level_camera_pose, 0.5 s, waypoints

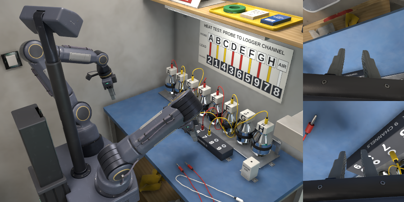R 177 917 1092, 33 94 -7, 23 -1 97, 27. L -243 768 1281, 17 98 2, -13 0 99, 32. Base. Camera 1030, -3 54 84, 100 5 0
R544729523533594493523499597027 L439692570517598502487500599032 B500500500

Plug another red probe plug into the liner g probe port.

R541731508487599509557500582031
